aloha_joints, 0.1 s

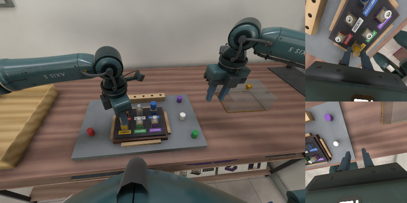R joints 96 59 -90 111 -85 94 -128, 425 -261 157, 0 0 -100, 0 -100 0, 34. L joints 90 28 -91 108 -91 89 -167, 404 66 112, 0 0 -100, -93 -38 0, 29. Torso joints 349. Base. Camera 110 -8 479, 70 -7 -71, -10 -99 0
[1.568, 0.490, -1.582, 1.890, -1.581, 1.562, -2.923, 0.27, 1.680, 1.034, -1.571, 1.936, -1.483, 1.635, -2.232, 0.31, 0.349, 0.000, 0.000, 0.000]

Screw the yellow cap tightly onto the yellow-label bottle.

[1.564, 0.487, -1.575, 1.888, -1.581, 1.569, -2.484, 0.27, 1.680, 1.034, -1.571, 1.936, -1.483, 1.634, -2.231, 0.31, 0.349, 0.000, 0.000, 0.000]
